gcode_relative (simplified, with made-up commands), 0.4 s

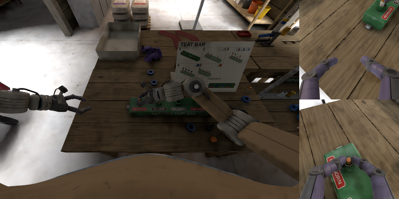R 416 56 97, 33 61 -72, 88 -47 0, 8, tips 0 -14 146, 0 11 147. L 373 326 115, 41 -49 -77, -76 -65 0, 48, tips 0 33 146, 0 -32 147. Base. Head 0 57. Camera 87 3 602, 54 0 -84, 0 -100 0

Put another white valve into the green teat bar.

T1 G91 G1 X0.3 Y0.5 Z-12.6 A0.0 B0.0 C0.0 S0.0
T2 G91 G1 X0.0 Y0.0 Z0.0 A0.0 B0.0 C0.0 S48.5
